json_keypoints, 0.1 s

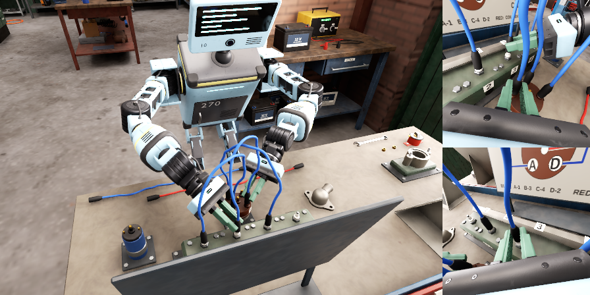R 822 -181 125, 70 54 -47, 61 -79 -1, 15. L 729 -105 111, 54 -69 -49, -79 -61 0, 15. Camera 1239 -351 717, -76 24 -61, 30 96 0
{"right": {"points": [738.4, -245.8, 181.6, 811.1, -166.8, 125.2, 832.7, -194.8, 124.9]}, "left": {"points": [664.8, -22.3, 169.2, 715.2, -116.0, 110.9, 743.2, -94.3, 111.1]}}

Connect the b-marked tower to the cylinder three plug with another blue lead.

{"right": {"points": [738.3, -245.8, 175.6, 815.7, -172.8, 119.1, 828.1, -188.9, 118.9]}, "left": {"points": [664.9, -23.4, 162.4, 721.2, -112.4, 103.9, 737.3, -100.0, 104.0]}}
